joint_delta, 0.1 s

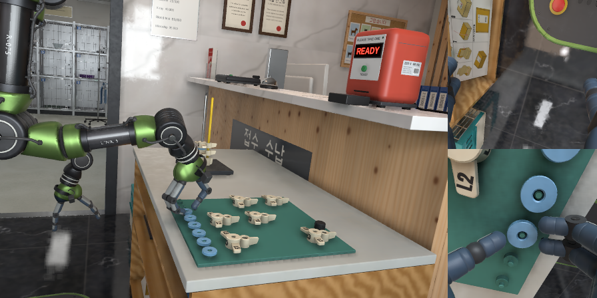R joints 9 -14 115 21 -67 147, 433 -239 758, 0 0 -100, -93 -37 0, 30, tips 0 -24 129, 12 23 131, -12 23 131. L joints 4 -33 92 0 -85 0, 165 226 548, 24 2 -97, -97 -7 -24, 126, tips 0 75 145, 12 -74 147, -12 -74 147. Torso joints 583. Base. Camera 172 -1076 1118, 38 90 -21, 93 -36 9

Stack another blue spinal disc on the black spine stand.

R500499500500501499496t500504500i500496500m500496500 B500500500
